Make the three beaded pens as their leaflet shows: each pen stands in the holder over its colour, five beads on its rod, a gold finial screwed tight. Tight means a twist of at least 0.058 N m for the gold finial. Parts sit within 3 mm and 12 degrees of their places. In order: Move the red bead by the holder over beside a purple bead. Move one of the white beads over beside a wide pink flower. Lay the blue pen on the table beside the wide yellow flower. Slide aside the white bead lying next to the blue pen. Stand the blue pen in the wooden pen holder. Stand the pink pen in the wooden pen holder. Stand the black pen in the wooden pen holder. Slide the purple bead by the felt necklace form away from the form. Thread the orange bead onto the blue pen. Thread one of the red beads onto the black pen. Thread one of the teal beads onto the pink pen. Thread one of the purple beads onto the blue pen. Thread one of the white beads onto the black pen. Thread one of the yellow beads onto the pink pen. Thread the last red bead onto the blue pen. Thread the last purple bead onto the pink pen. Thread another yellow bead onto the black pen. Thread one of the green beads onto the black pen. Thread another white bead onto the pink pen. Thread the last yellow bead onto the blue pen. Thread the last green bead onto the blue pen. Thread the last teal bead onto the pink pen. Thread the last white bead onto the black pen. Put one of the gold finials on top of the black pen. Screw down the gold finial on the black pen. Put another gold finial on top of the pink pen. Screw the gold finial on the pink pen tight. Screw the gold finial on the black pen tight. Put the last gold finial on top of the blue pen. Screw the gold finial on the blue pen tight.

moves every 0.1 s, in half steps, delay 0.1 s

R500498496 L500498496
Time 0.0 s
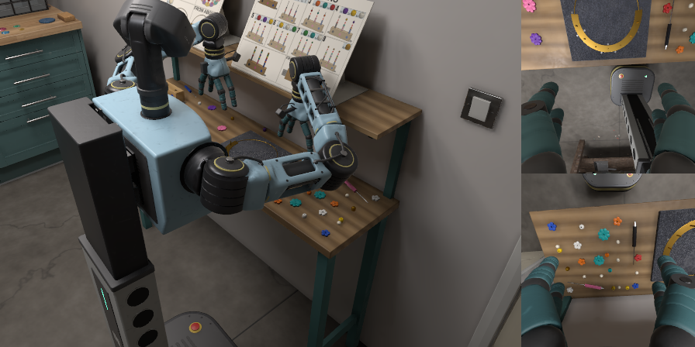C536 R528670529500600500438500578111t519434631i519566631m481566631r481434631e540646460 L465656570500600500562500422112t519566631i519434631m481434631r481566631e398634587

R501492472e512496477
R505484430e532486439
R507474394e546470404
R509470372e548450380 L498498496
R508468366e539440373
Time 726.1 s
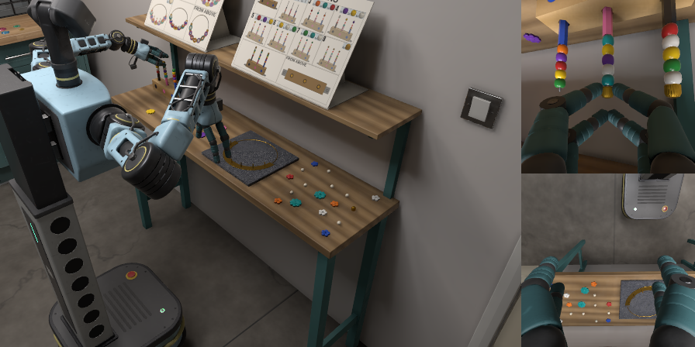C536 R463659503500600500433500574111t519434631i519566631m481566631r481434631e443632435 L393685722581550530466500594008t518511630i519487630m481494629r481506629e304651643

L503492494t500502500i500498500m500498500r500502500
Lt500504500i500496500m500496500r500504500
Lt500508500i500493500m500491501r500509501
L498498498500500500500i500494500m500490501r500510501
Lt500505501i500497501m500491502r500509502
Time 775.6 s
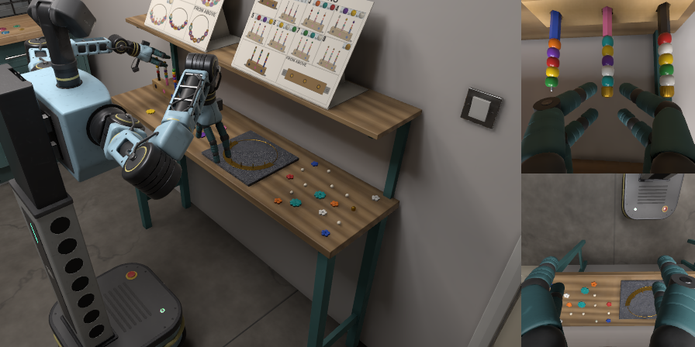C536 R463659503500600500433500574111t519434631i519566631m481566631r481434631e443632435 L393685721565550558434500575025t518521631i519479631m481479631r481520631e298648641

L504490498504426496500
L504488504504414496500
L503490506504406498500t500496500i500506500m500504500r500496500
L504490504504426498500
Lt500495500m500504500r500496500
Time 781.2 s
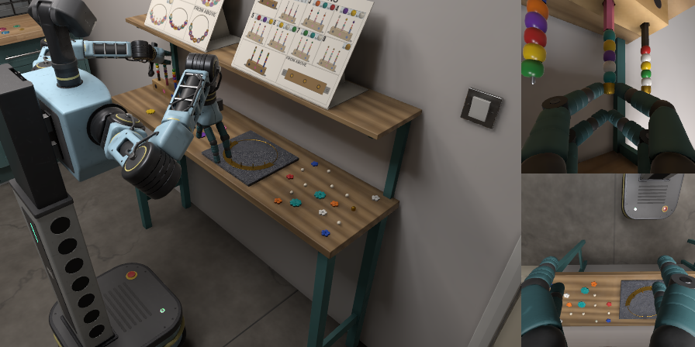C536 R464659503499600500433500574111t519434631i519566631m481566631r481434631e443632434 L393684722527548584405500530009t518514630i519488631m481494628r481506628e310649646

L490500497500582500500
L492500499500578498500
L494498503500570498500
L495496506502564496500
L495494508502558496500
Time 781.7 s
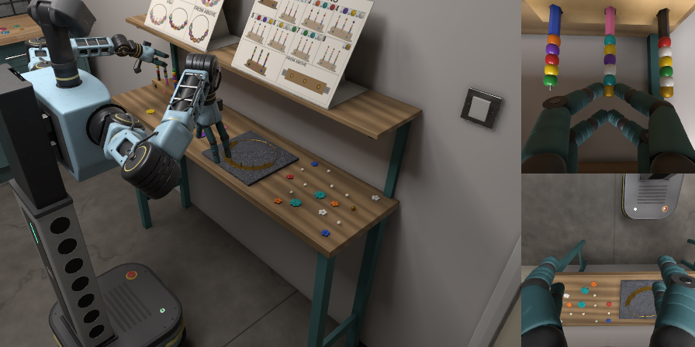C536 R463659503500600500433500574111t519434631i519566631m481566631r481434631e443632435 L393685721566550557435500576008t518513630i519489631m481494628r481506628e299648641

L495494506502560496500
L499494506502574496500
L504494504502584496500t500495498i500510496m500505498r500495498
L506492501503570494500t500498499i500504498m500502499r500498499
Lt500501500i500499500m500499500r500501500
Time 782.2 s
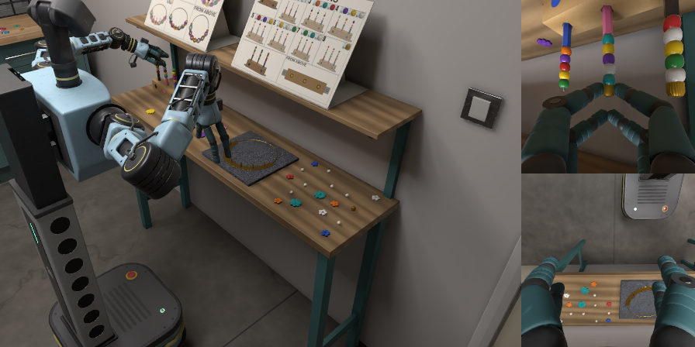C536 R463659503500600500433500574111t519434631i519566631m481566631r481434631e443632434 L393684722585550520477500597009t518513630i519489631m481493628r481506628e306650644

L503494494500518496500t500503500i500497500m500497500r500503500
Lt500505500i500495500m500495500r500505500
Lt500508500i500492499m500491501r500510501
Lt500504501i500493500m500490502r500510502
Lt500502501i500496500m500492502r500509502
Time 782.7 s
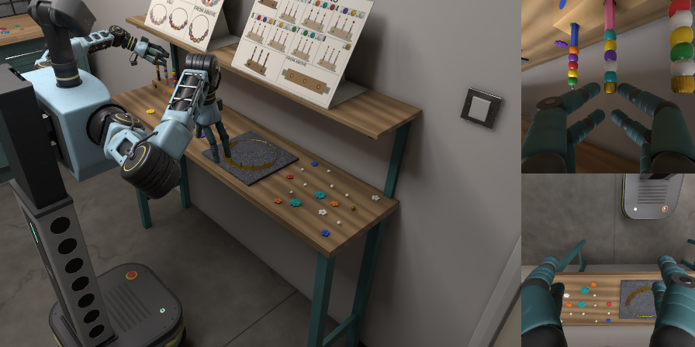C536 R463659503500600500433500574111t519434631i519566631m481566631r481434631e443632434 L394684721588547509490500599022t518520630i519482631m481487629r481513629e314652647

Lm500495502
Lm500497501
hold
Lr500501500
Lm500499500
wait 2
L496500500500466500500
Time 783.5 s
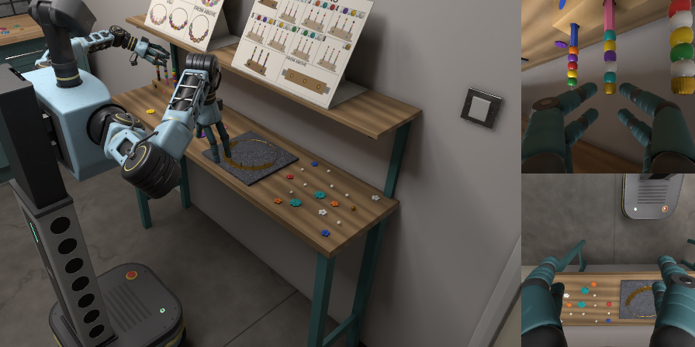C536 R463659503500600500433500574111t519434631i519566631m481566631r481434631e443632434 L394684721588548509490500599025t518521631i519480631m481480631r481520631e314652647

L494502499502434500500
L492498495502420498500
L495492489502428496500
L501492488503438494500
L507494491502444496500
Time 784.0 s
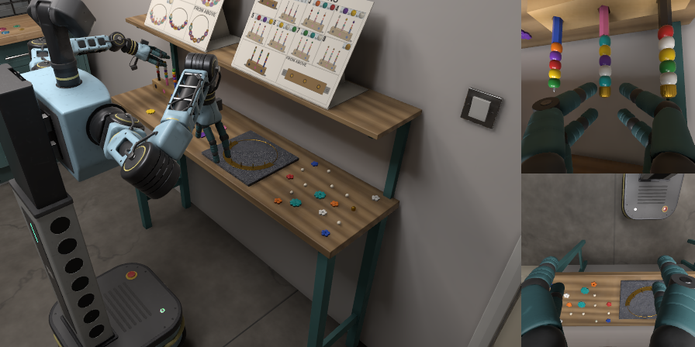C536 R463659503500600500433500574111t519434631i519566631m481566631r481434631e443632434 L392685722575549544450499587025t518520631i519479631m481479631r481520631e301649642

L507496493500442496500
L505494494502436498500
L502492498502430496500
L504490502504418496500
L505490507504406496500t500496500i500503500m500503500r500497500
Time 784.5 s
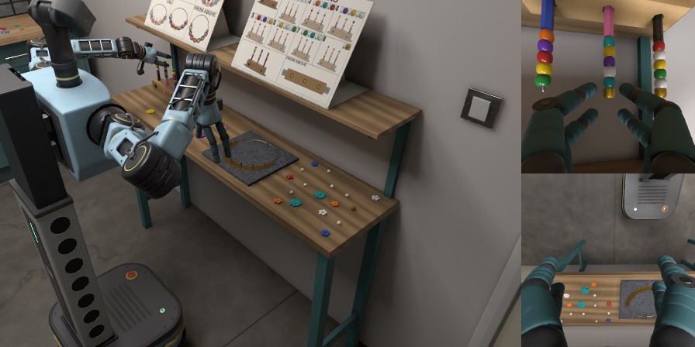C536 R463659503500600500433500574111t519434631i519566631m481566631r481434631e443632434 L393685721550548571418500558025t518520631i519479631m481479631r481520631e300648642

L504490504504422498500t500495500i500504500m500505500r500496500
L500492500504450498500t500495500i500504500
Lt500495500i500504500m500505500r500496500
L496498498t500495500i500504500m500505500r500496500
L496500500t500495500i500504500m500505500r500496500
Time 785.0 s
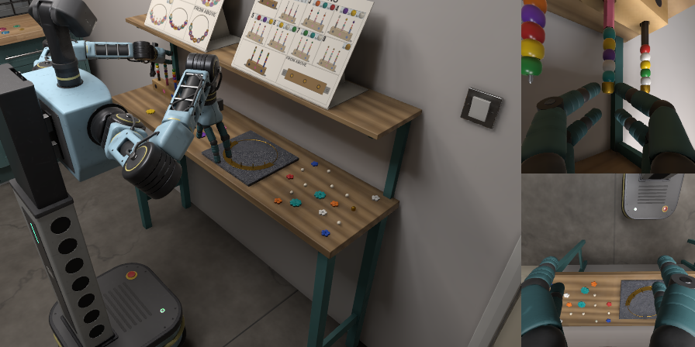C536 R463659503500600500433500574111t519434631i519566631m481566631r481434631e443632434 L393683722519546587402500521013t518513631i519484631m481486631r481515631e312650646

Lt500497500i500502500m500505500r500496500
Lt500501500i500499500m500505500r500496500
Lm500505500r500496500
Lm500505500r500496500
Lm500505500r500496501
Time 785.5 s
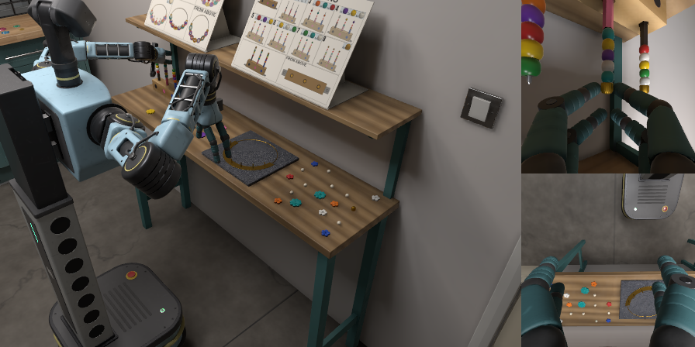C536 R463659503500600500433500574111t519434631i519566631m481566631r481434631e443632434 L393684723519546587402500521014t518513631i519484631m481493631r481510631e312650647

L498498498500508500500i500501500r500496501
L498498496500520500500t500499500r500495500
L496498496500530500500t500491497i500512496m500511495r500489495
L496498496500536500500t500482492i500525488m500524485r500477486
L496498498500536500500t500476487i500535479m500534475r500467476
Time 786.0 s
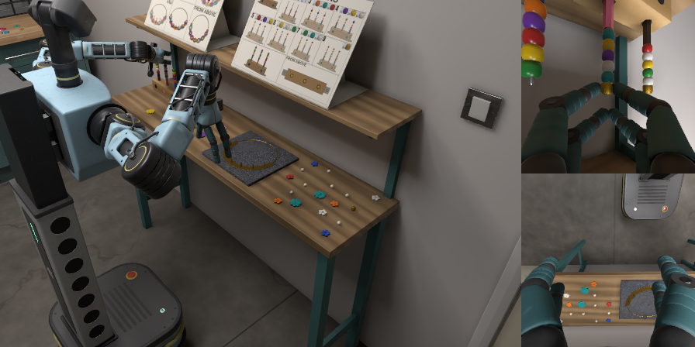C536 R463659503500600500433500574111t519434631i519566631m481566631r481434631e443632434 L393684722530546583406500534008t518510631i519486631m481495631r481506631e307649645

L496498498500538500500r500468476
L496498498500538500500i500534478
L495500493500538500500t501484491i500528482m500534475r500468476
L491498489500536500500i500522485
L489498489498536500500t501486492i500522485
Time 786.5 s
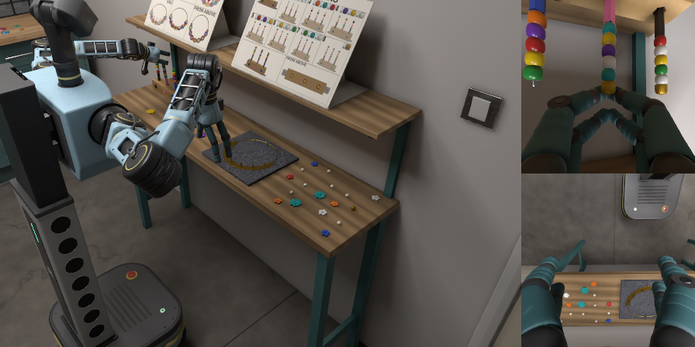C536 R464659503499600500433500574111t519434631i519566631m481566631r481434631e442632434 L394684723551546573418500557000t518504628i519498627m481496631r481505631e301649642

L491500491498536500500t501483490r500467476
L491502493498538502500
L490502495500538502500t500482489
L488502495500536502500m500535475
L488502497500536500500
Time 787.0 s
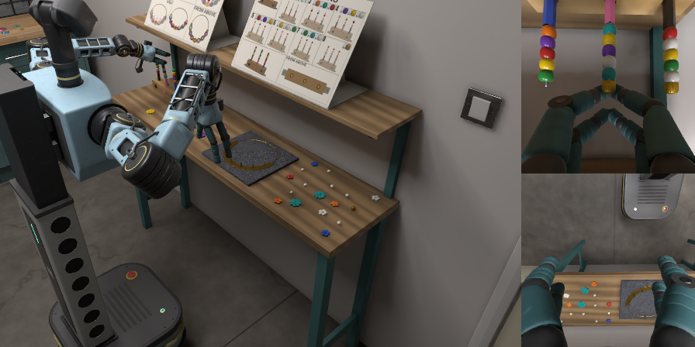C536 R464660503499600500433500574111t519434631i519566631m481566631r481434631e443632434 L395684722566547558434500575000t518505629i519498627m481496631r481505631e299648641

L488502497500536500500
L490502497500536500500t501481488i500523484m500535474
L490500497500538500500
L490502497498538502500
L490502499498538500500
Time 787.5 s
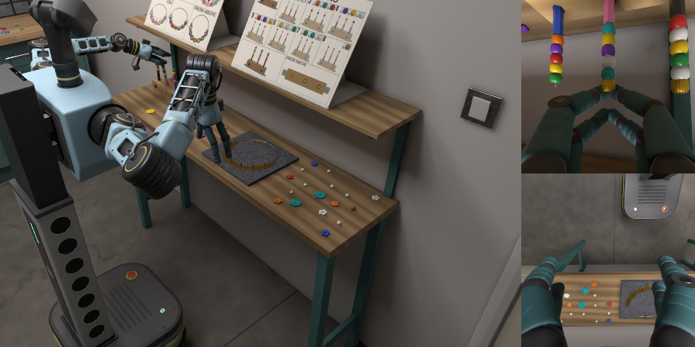C536 R464660503499600500433499574111t519434631i519566631m481566631r481434631e443632434 L395683722580546538457500590000t518505629i519497627m481496631r481506631e301650642

L490502499500538500500
L488502499500538500500
L488502499500538500500e546502519
L488502499500536500500e554506520
L488502499500528502500e547500517
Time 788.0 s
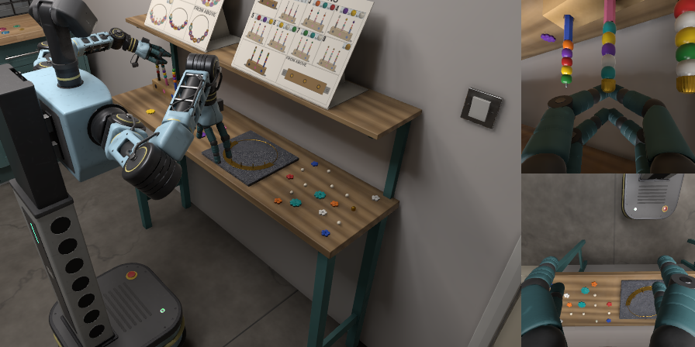C536 R464660503499600500433499574111t519434631i519566631m481566631r481434631e443632434 L395683721587546518480500598000t518504629i519497627m481496631r481506631e307651645

Le529504509
hold
hold
hold
hold
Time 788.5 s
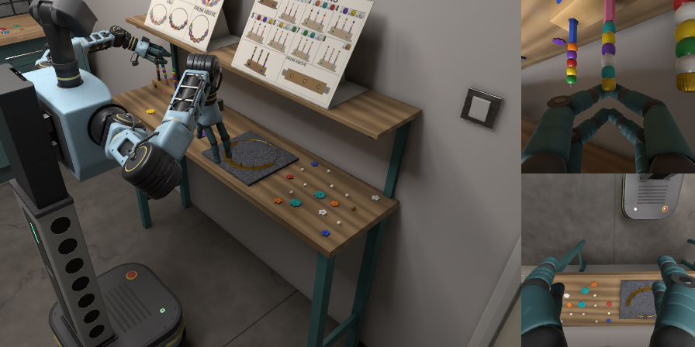C536 R464660503499600500433500574111t519434631i519566631m481566631r481434631e443632434 L395683721588546510489500599000t518504629i519497627m481496631r481506631e313652647

hold
L496500500500500500500
hold
hold
Lm500533474
hold
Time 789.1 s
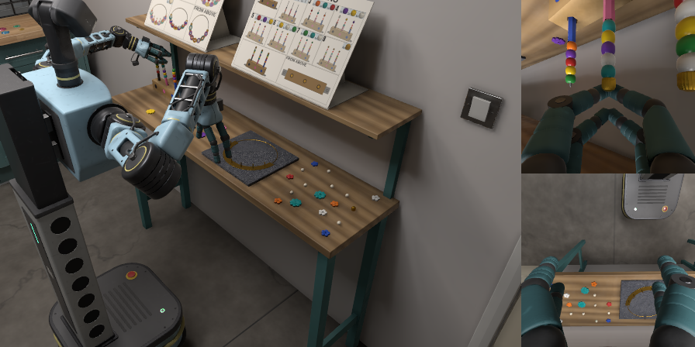C536 R463659503500600500433500574111t519434631i519566631m481566631r481434631e443632434 L395683721588546510489500599000t519504629i519497628m481496631r481506631e314652647

L498498498500500500500
Lm500533475
hold
L496500498
L498498498500500500500i500526482
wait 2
Lm500535474
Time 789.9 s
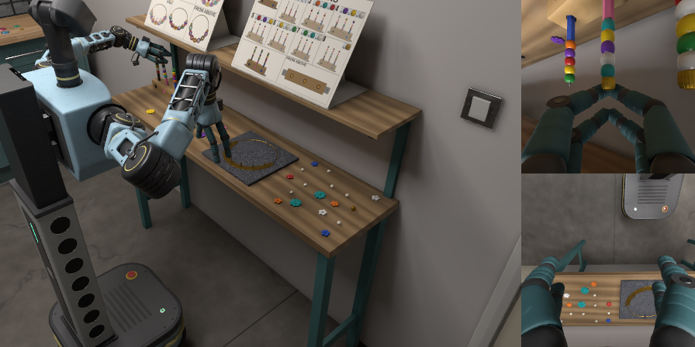C536 R463659503500600500433500574111t519434631i519566631m481566631r481434631e443632434 L396683721589545510489499599000t519505629i519496628m481496631r481506631e314652647

hold
L494502497t500484490i500522485m500531478r500470479
L488504497498502504500t500496497i500508495m500514491r500486491
L484506496t500510501i500491502m500492499r500507499
L486506497498502504500t500515502i500484503m500483500r500515500
L490504497t500514502i500484503
Lt500509501i500487502r500510501
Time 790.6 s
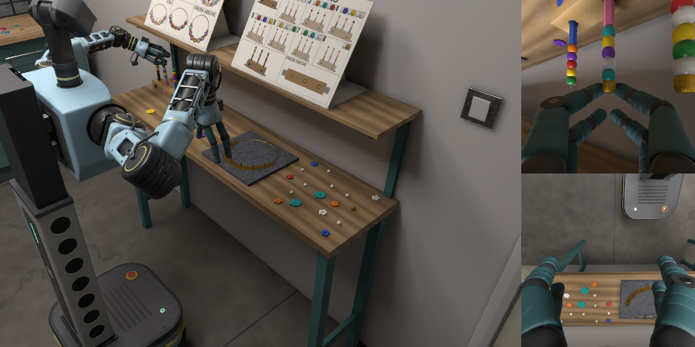C536 R463659503500600500433500574111t519434631i519566631m481566631r481434631e443632434 L394684721588547509489500599015t519516630i519486630m481487631r481514630e314652647

Lt500503500i500495500
Li500499500
L500498498
hold
hold
L494500497500468502500
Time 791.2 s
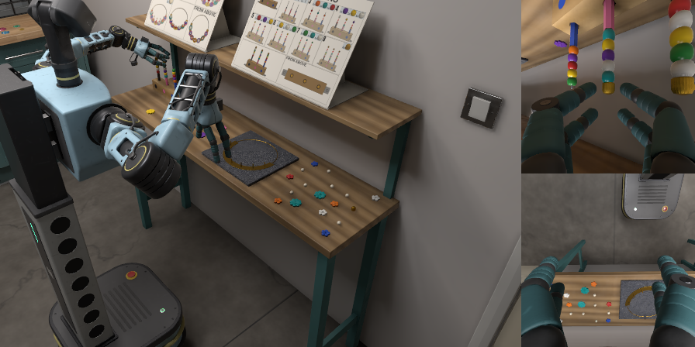C536 R463659503500600500433500574111t519434631i519566631m481566631r481434631e443632434 L394684721588547509490500599027t519521631i519479631m481479631r481520631e314652647

L490502497500436502500
L489500491500422500500
L493494487502428496500
L499492488502438496500
L505494490502442496500
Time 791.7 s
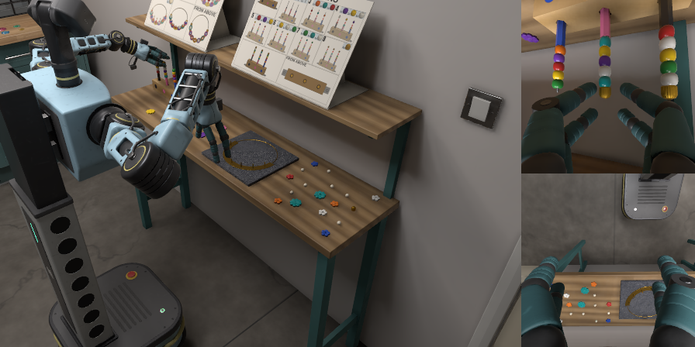C536 R463659503500600500433500574111t519434631i519566631m481566631r481434631e443632434 L392685722577549540454500589026t519521631i519479631m481479631r481521631e300649642

L507496493500440496500
L506494497502436496500
L504490500502432496500
L504488504504444496500
L502490504
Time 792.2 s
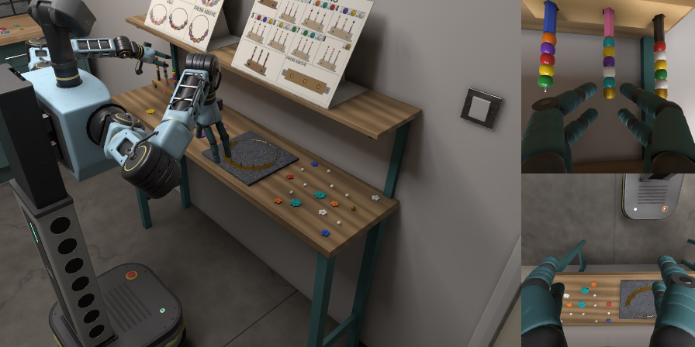C536 R463659503500600500433500574111t519434631i519566631m481566631r481434631e443632434 L393685721552549571419501559026t519521631i519479631m481479631r481521631e301648642

hold
hold
hold
hold
hold
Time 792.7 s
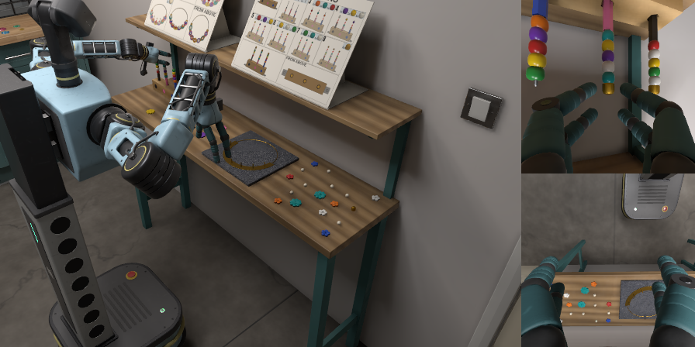C536 R463659503500600500433500574111t519434631i519566631m481566631r481434631e443632434 L393684722544547576413500550026t519521631i519479631m481479631r481521631e302648643

hold
L498500500
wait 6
Lt500496500i500505500m500505500r500495500
hold
Lt500496500m500505500r500495500
Lt500496500i500505500m500505500r500495500
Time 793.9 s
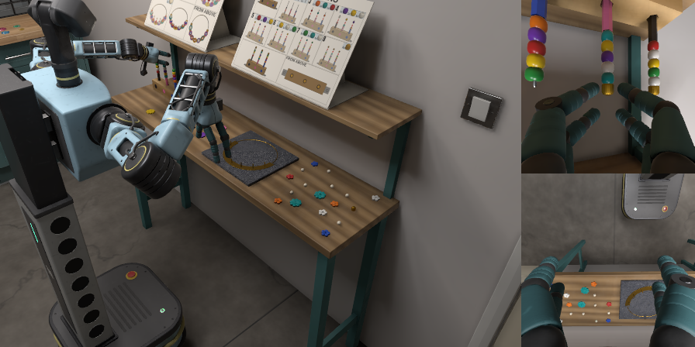C536 R463659503500600500433500574111t519434631i519566631m481566631r481434631e443632434 L393684722544547576413500550018t519518631i519483631m481483631r481516631e302648643

Lt500496500i500504500m500505500r500495500
Lt500496500i500504500m500505500r500495500
Lt500496500i500505500m500505500r500495500
Lt500500501i500500501m500505500r500495500
Lt500501500m500505500r500495500
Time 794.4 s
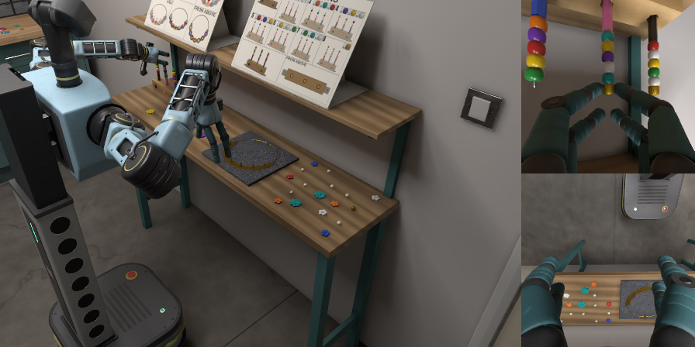C536 R463659503500600500433500574111t519434631i519566631m481566631r481434631e443632434 L393684722544547576413500550011t519513631i519487631m481489631r481510631e302648643

Lm500505500r500495500
L498498498500502500500t500494498i500509496m500507497r500494497
L498498498500512500500t500484494i500523489m500519489r500482489
L498498498500522500500t500477488i500533479m500529479r500471479
L498498500500530500500t500477487i500535477m500531477r500469478
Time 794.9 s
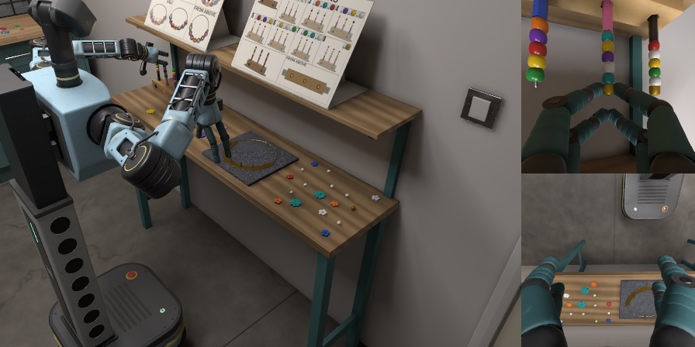C536 R463659503500600500433500574111t519434631i519566631m481566631r481434631e443632434 L393684722547547575415500553008t519512631i519488631m481495630r481505630e302648643

L498498498500536500500m500530478
L498498498500536500500
L498498500500536500500
L500498500502536500500t500479489
L498498500502538500500
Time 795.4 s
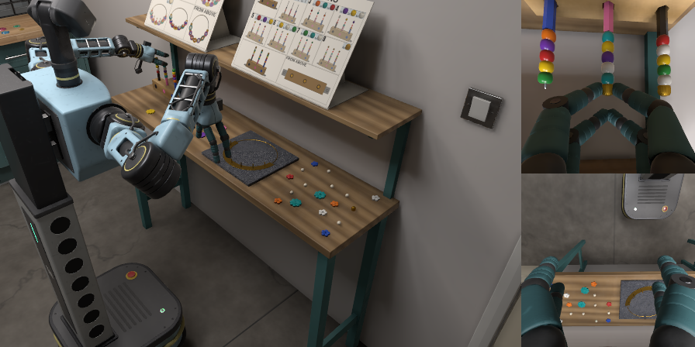C536 R463659503500600500433500574111t519434631i519566631m481566631r481434631e443632434 L393684722563548561430501572006t519510630i519488631m481495630r481505630e299648641

L498498502502538498500
L498498502500536498500
L498498500500536498500
L498496498500538500500
L500496498502538500500
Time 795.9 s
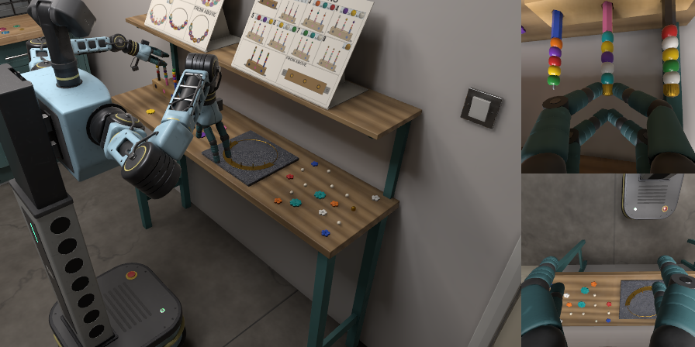C536 R463659503500600500433500574111t519434631i519566631m481566631r481434631e443632434 L393684722578548541453501588006t519510630i519488631m481495630r481505630e300649642

L500496500502538498500
L500496500502538498500e536502518
L500496498500536498500
L500496498500526498500
hold
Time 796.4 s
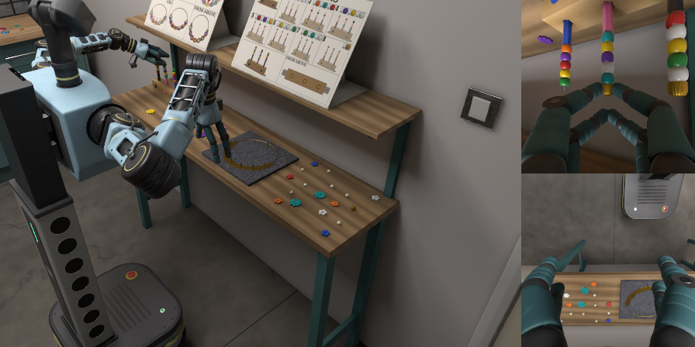C536 R463659503500600500433500574111t519434631i519566631m481566631r481434631e443632434 L394684722586547520477501597006t519510630i519488631m481495630r481505630e307650645

hold
hold
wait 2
Lt500489496i500520491m500516491r500484491
L498498498502500500500t500501500i500501500m500499500r500499500
Lt500502500i500498500m500498500r500502500
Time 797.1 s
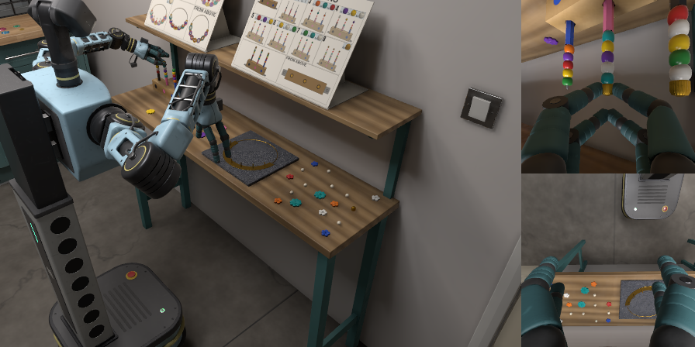C536 R463659503500600500433500574111t519434631i519566631m481566631r481434631e443632434 L394684721586547518479501598007t519511630i519488631m481495630r481505630e308650645

Lt500504500i500496500m500496500r500504500
Lt500509500i500492499m500489500r500512500
Lt500510500i500492499m500488500r500512500
Lt500505501i500495500r500510501
Lr500506501
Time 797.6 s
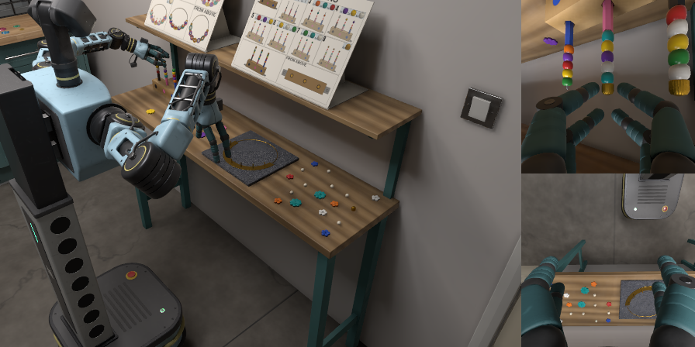C536 R463659503500600500433500574111t519434631i519566631m481566631r481434631e443632434 L393684721586547519479500598023t519520630i519481631m481485631r481515630e308650645

L498498498500486502500m500497501
L496500496500462502500i500501500
L495500491498438502500
L495496489500432500500
L501492488502436496500
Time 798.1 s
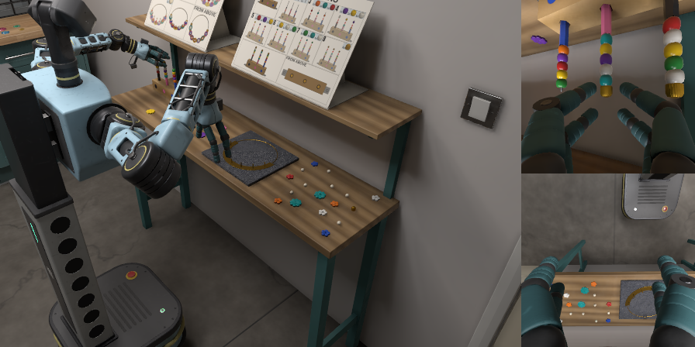C536 R463659503500600500433500574111t519434631i519566631m481566631r481434631e443632434 L393685722581549533462500593026t519521631i519479631m481479631r481520631e302649643

L505492490502442496500
L507494493500442496500
L506496499500428498500
L506492503502414498500
L503488506506426497500
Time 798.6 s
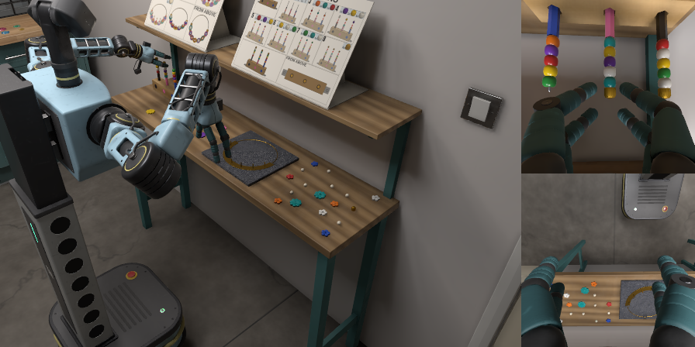C536 R463659503500600500433500574111t519434631i519566631m481566631r481434631e443632435 L393685721559550564426500568026t519521631i519479631m481479631r481520631e299647641

L502486504
hold
hold
hold
hold
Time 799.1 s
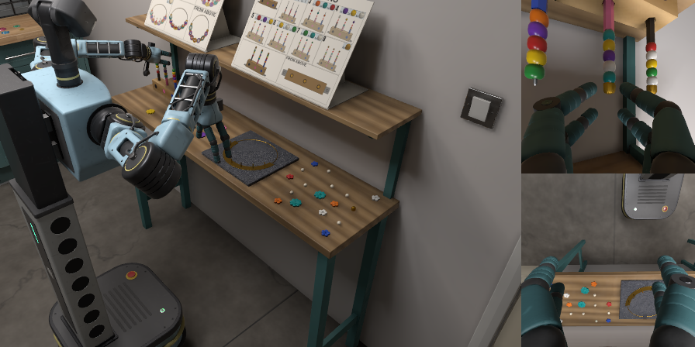C536 R463659503500600500433500574111t519434631i519566631m481566631r481434631e443632434 L393684722536547580409500541026t519521631i519479631m481479631r481520631e305647644

L498500500500498500500
L498502500
hold
L498500500
hold
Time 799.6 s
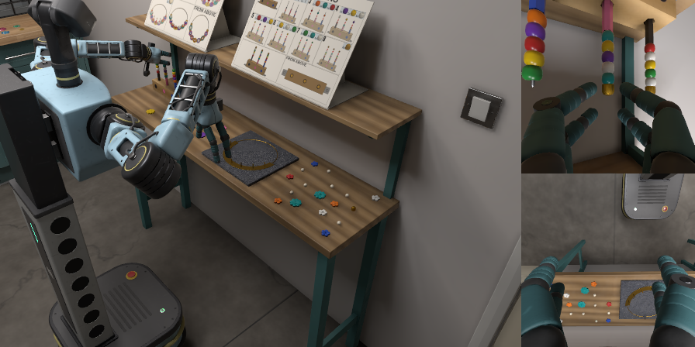C536 R463659503500600500433500574111t519434631i519566631m481566631r481434631e443632434 L393684722536547581408500540026t519521631i519479631m481479631r481520631e305647644

Lt500495500i500506500m500506500r500495500
hold
Lt500494500i500506500m500506500r500495500
Lt500494500i500506500m500506500r500495500
Lt500494500i500506500m500506500r500495500
Lt500494500i500506500m500506500r500495500
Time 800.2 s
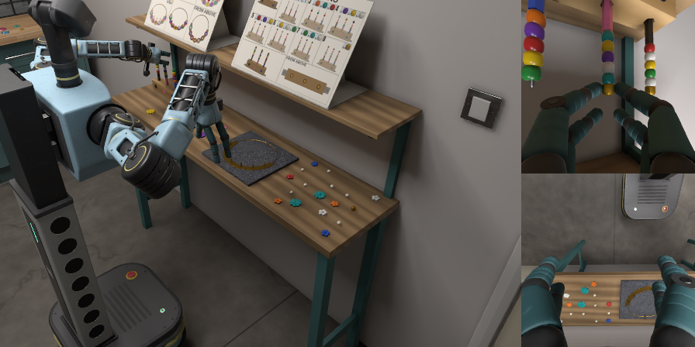C536 R463659503500600500433500574111t519434631i519566631m481566631r481434631e443632434 L393684722536547581408500540011t519513631i519486632m481487632r481514631e305647644

Lt500500499i500501500m500506500r500495500
Li500501499m500506500r500495500
L498498498500502500500m500505500r500495500
L498498498500512500500t500498499i500504498m500502499r500499499
L498498498500522500500t500489496i500517492m500514492r500487493
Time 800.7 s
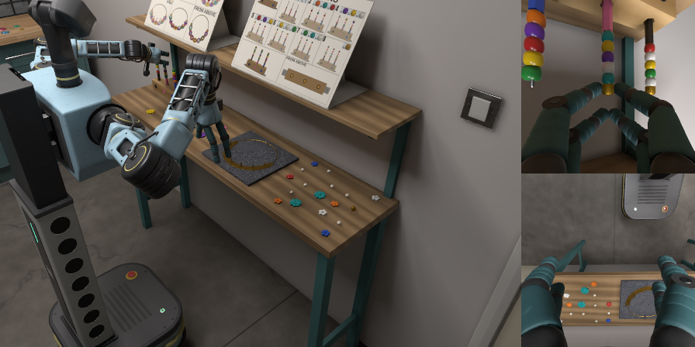C536 R463659503500600500433500574111t519434631i519566631m481566631r481434631e443632434 L393684722537547580409500542011t519514631i519487632m481494632r481508632e305647644

L498498500500530500500t500481491i500529484m500525483r500475484
L498498500500534500500t500476487i500536477m500532476r500468477
L498498500500536500500r500469478
L498498498500538500500
L498498498500538498500
